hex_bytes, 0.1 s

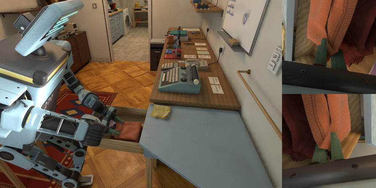R -181 773 728, 87 50 -2, 49 -87 -9, 9. L -162 773 833, 81 49 -31, -49 87 9, 9. Base. Camera 1459, -2 55 84, 100 4 0

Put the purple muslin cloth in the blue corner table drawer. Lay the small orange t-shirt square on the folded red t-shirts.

8087E97E0819804809F608018157E37F17FC806F52800800800
